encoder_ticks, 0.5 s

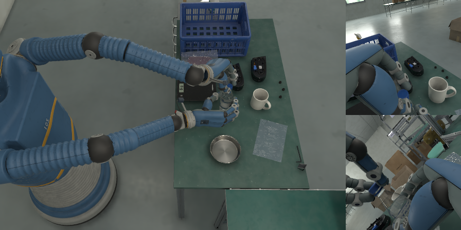R joints 96 -8 39 53 -2 35 46, 1006 185 857, 53 83 -19, 85 -53 1, 53, tips 27 36 197, 37 114 200, 8 114 199, -22 113 193. L joints 117 -13 8 38 -50 -62 114, 1008 190 960, 41 -4 -91, -29 -95 -9, 23, tips 27 -48 198, 42 -95 200, 11 -99 200, -19 -68 91. Torso joints 92. Camera 796 -665 2124, -4 51 -86, 100 2 -4
3139,1956,2492,2652,2028,2448,2568,53,27,36,197,37,114,200,8,114,199,-22,113,193,3379,1900,2145,2485,1475,1345,3349,23,27,-48,198,42,-95,200,11,-99,200,-19,-68,91,92

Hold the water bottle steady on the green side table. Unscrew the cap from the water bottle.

3136,1954,2491,2648,2028,2444,2567,38,27,70,188,37,94,195,7,104,196,-21,108,192,3372,1892,2138,2472,1475,1331,3357,31,27,-46,197,42,-99,199,11,-104,199,-19,-67,92,92
